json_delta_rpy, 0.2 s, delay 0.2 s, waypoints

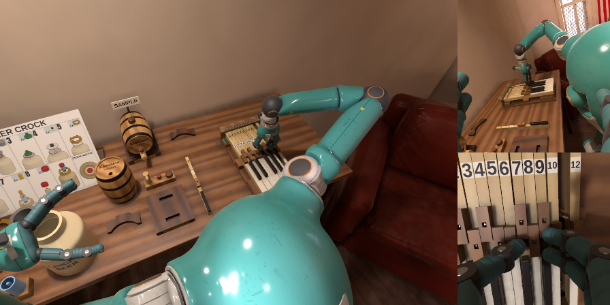R 350 -370 99, 10 -10 -99, -28 -96 7, 17, tips 0 -17 145, 12 17 147, -12 17 146. L 279 273 393, -8 -99 -7, -93 10 -35, 126, tips 0 75 145, 12 -74 147, -12 -74 147. Base. Camera -116 203 893, 51 -42 -75, -64 -77 0

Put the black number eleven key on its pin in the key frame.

{"right": {"position": {"x": 4.7, "y": 19.9, "z": 13.5}, "rotation": {"roll": 0.0, "pitch": 0.1, "yaw": 0.0}, "thumb": {"thumb_x": 0.0, "thumb_y": 0.4, "thumb_z": 0.0}, "index": {"index_x": 0.0, "index_y": 0.5, "index_z": -0.1}, "middle": {"middle_x": 0.0, "middle_y": 0.2, "middle_z": 0.0}}, "left": {"position": {"x": -0.2, "y": 0.2, "z": 0.0}}, "base": {"forward": -0.3, "left": -0.4, "turn_left": 0.0}}
